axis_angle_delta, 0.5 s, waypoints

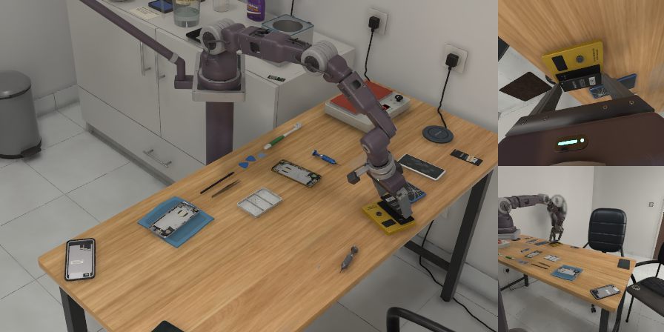R 419 483 51, -22 39 -89, -88 -48 1, 93. Camera 1795 29 1150, -81 3 -58, 2 100 3

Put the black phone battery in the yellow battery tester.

position: 0.2 0.0 -1.4; rotation: -0.07 -0.45 0.89 0.1; gripper: 8.4
